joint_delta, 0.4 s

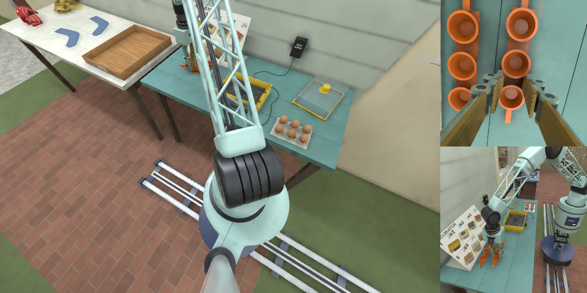R joints 44 56 78 0 45 -44, 699 -647 35, 0 0 -100, 0 100 0, 36. Torso joints 164. Base. Camera 13 153 736, 24 -43 -87, -87 -50 0

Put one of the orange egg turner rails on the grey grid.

R503478513500508497490 B500500500
